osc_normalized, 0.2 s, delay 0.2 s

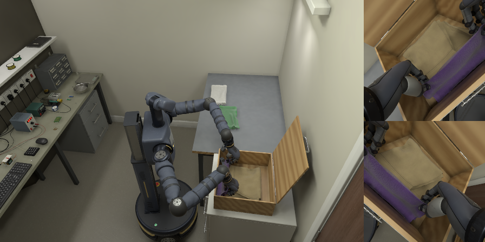R 444 -333 102, -30 7 -95, 95 -1 -30, 3, tips 16 37 125, 22 54 126, 5 55 126, -12 47 122, -28 49 110. L 491 -128 103, -30 7 -95, -86 42 30, 2, tips 16 -36 125, 21 -52 126, 5 -54 127, -13 -47 122, -28 -49 110. Base. Camera 218 -1262 1517, -1 75 -67, 100 -4 -7

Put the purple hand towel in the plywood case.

[0.093, -0.020, -0.071, -0.006, -0.009, 0.001, 1.00, 0.000, 0.000, 0.000, 0.000, 0.000, 0.000, 0.000, 0.000, 0.000, 0.000, 0.000, 0.000, 0.000, 0.000, 0.000, 0.096, -0.026, -0.071, 0.006, -0.014, -0.002, 1.00, 0.000, 0.000, 0.000, 0.000, 0.000, 0.000, 0.000, 0.000, 0.000, 0.000, 0.000, 0.000, 0.000, 0.000, 0.000, 0.000, 0.000, 0.000]
